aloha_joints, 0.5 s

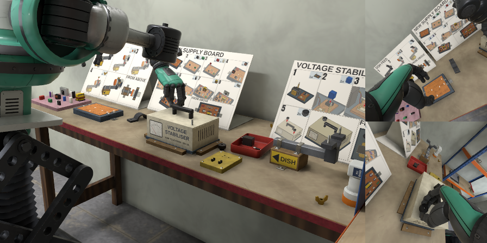R joints 84 6 -88 58 60 -116 151, 551 -86 826, 1 0 -100, -19 -98 0, 17, tips 16 30 124, 24 63 125, 6 60 125, -10 43 56, -22 42 51. L joints 83 81 -73 135 59 -72 57, 448 244 953, 0 0 -100, -100 1 0, 43, tips 15 -18 124, 24 -76 126, 6 -76 125, -10 -40 66, -22 -39 60. Torso joints 226. Base. Camera -419 -915 1192, 73 60 -32, 64 -77 1
[1.447, 1.411, -1.270, 2.349, 1.036, -1.249, 0.998, 0.45, 0.015, -0.018, 0.124, 0.024, -0.076, 0.126, 0.006, -0.076, 0.125, -0.010, -0.040, 0.066, -0.022, -0.039, 0.060, 1.459, 0.104, -1.534, 1.021, 1.040, -2.020, 2.639, 0.17, 0.016, 0.030, 0.124, 0.024, 0.063, 0.125, 0.006, 0.060, 0.125, -0.010, 0.043, 0.056, -0.022, 0.042, 0.051, 0.226, 0.000, 0.000, 0.000]

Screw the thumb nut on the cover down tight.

[1.447, 1.411, -1.270, 2.349, 1.036, -1.250, 0.999, 0.45, 0.015, -0.019, 0.125, 0.024, -0.076, 0.126, 0.006, -0.076, 0.125, -0.010, -0.039, 0.066, -0.021, -0.039, 0.059, 1.492, 0.231, -1.610, 1.291, 0.940, -1.902, 2.374, 0.23, 0.015, 0.026, 0.124, 0.024, 0.067, 0.126, 0.006, 0.062, 0.126, -0.010, 0.043, 0.056, -0.021, 0.041, 0.052, 0.226, 0.000, 0.000, 0.000]
